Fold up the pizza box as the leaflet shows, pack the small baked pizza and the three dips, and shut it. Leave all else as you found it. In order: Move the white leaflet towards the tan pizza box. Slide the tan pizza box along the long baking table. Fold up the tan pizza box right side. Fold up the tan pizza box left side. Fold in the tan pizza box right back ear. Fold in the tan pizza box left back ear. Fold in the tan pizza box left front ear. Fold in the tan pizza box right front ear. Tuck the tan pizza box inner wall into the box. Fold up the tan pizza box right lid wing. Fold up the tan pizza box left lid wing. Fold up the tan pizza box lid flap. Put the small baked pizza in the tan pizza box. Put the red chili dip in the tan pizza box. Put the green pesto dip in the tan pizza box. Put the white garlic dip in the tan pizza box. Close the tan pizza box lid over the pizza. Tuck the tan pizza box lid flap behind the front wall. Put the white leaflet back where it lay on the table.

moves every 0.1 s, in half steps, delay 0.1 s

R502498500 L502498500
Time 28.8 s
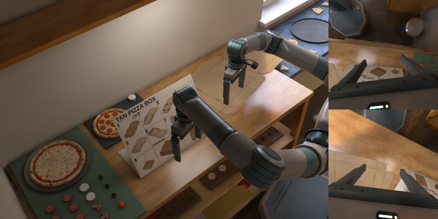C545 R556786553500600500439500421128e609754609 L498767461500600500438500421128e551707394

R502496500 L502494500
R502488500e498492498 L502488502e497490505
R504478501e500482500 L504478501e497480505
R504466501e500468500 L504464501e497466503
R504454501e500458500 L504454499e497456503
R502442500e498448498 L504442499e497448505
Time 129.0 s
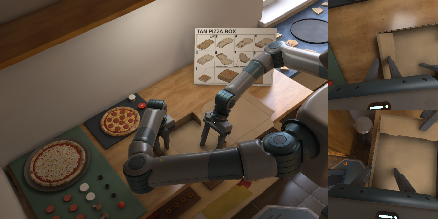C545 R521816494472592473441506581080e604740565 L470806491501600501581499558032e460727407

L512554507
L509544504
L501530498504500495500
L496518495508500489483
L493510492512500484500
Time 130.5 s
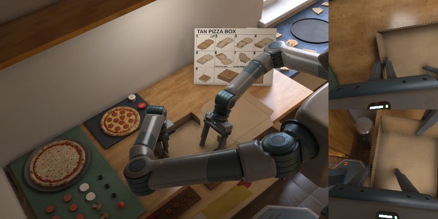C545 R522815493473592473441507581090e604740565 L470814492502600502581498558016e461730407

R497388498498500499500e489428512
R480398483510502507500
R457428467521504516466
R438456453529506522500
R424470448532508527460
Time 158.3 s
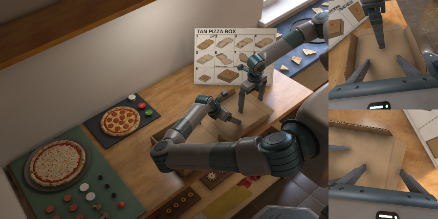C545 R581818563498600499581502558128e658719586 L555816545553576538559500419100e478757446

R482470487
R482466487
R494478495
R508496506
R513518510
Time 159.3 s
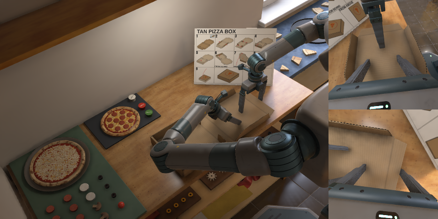C545 R581818564498600498581503558128e659720586 L555816545553576538559500419100e478757446

R486484489
R484474488
R482466487
R479464484
R476466482
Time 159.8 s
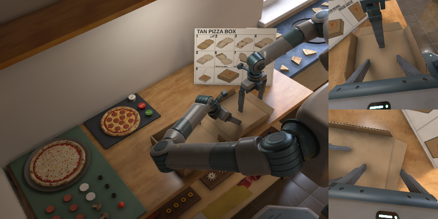C545 R581815563499600499581502558128e658718586 L555816545553576538559500419100e478757446

R473468480
R466474475
R462482471
R458490469
R459496471
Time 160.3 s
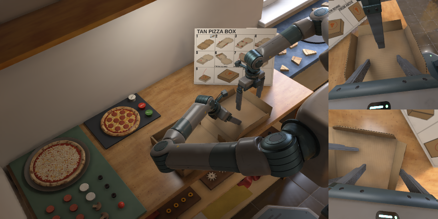C545 R577809560499600499581501558128e654715586 L555816545553576538559500419100e478757446

R468500479
hold
hold
hold
hold
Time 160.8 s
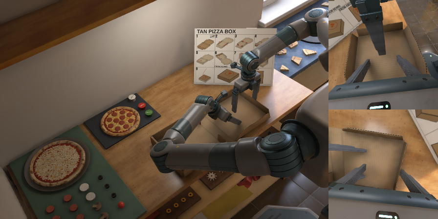C545 R571809557498600499581502558128e649716585 L555816545553576538559500419100e478757446

hold
R498464499e506474502
R498430499e508456503 L507524498
R498408499e510442503 L507494498e506508505
R500408500 L507460498e493474512
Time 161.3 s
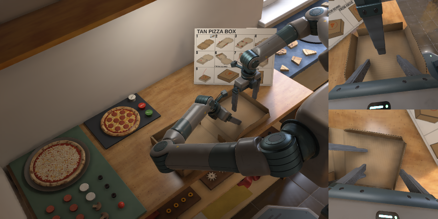C545 R571805556497600498581503558128e649713586 L555816545553576538559500419100e478757446

R503422500 L507432498e485458514
R500434500500500500497 L501410498500498500500e480446513
R490448507504500505500 L490412497498490499500e479452502
R478464516506498509497 L474418501498478496500e478460489
R471476526508498513500 L462434507499466494500
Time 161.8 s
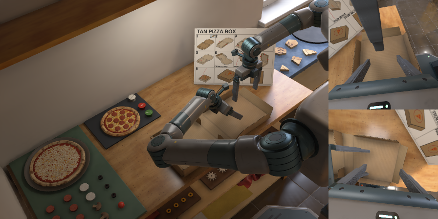C545 R571790557496600498581504558125e651704586 L555805545552577538560500420100e475751447

R468484529509498514497 L454452508498458493497
R467488530511498516500 L448468509498452493500
R466492529510498517500 L447474507496450492500
R466494529510498517500 L444478508496448492500
R466494529510498517495 L444482505496448492500
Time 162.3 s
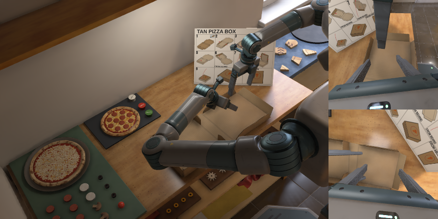C545 R564786563487599504580508560119e653703586 L546795547543576550579495439097e472747442

R467494530511498516500 L444482505498448493500
R468494529511498516497 L444482505498448493500
R467494528511498516500 L444482505498450493500
R467494528510498517497 L442482507499450492500
R466494529510498517500 L444484505498448493500e500508493
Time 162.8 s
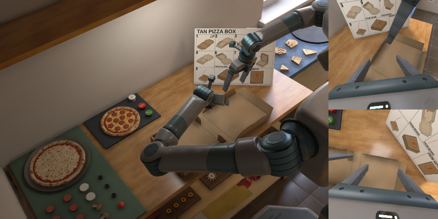C545 R557785569476597510578513562111e654704586 L535791548527575560595489470097e471749436

R467494530510498517497 L442484504498448493497
R467494530511498516500e500510500 L442482504498448493500
R467494530511498516497e500506500 L442482504496448492500
R466494529511498516500 L443482502496448492500
R467492528510498517497 L443482502496450492500
